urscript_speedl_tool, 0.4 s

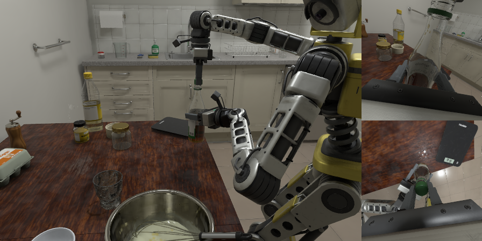R 68 209 913, -1 100 0, 1 0 100, 30. L 59 344 922, -66 18 73, 74 0 67, 64. Camera 1261, 0 38 93, 100 -1 0

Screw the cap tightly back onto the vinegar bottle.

speedl(in_tool([0.002, -0.001, 0.014, 0.01, 0.01, 0.66]), a=5) # right
rq_move(199) # right
speedl(in_tool([0.000, -0.001, 0.000, 0.00, -0.01, 0.00]), a=5) # left
rq_move(129) # left
